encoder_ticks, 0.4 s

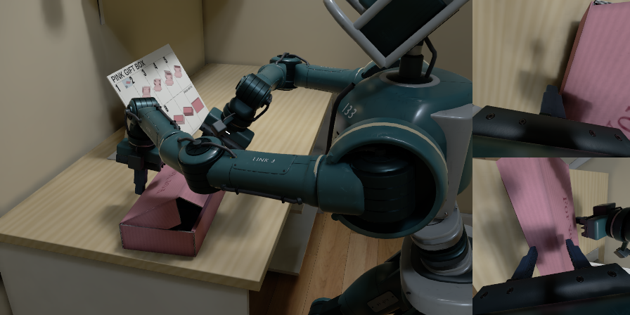R joints 87 25 -81 120 -121 96 -6, 443 -32 947, 53 6 -85, 84 9 53, 56. L joints 82 -6 -76 38 66 -88 -40, 618 -10 859, 15 3 -99, -98 -11 -16, 0. Torso joints 318. Base. Camera 42 874 1441, 31 -84 -44, -94 -33 -2
3041,2334,1124,3414,676,3135,1985,56,2980,1977,1188,2485,2797,1052,1591,0,318,0,0,2048

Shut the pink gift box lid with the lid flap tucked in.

3041,2329,1135,3381,719,3134,1960,53,2976,1987,1190,2508,2797,1046,1605,0,318,0,0,2048
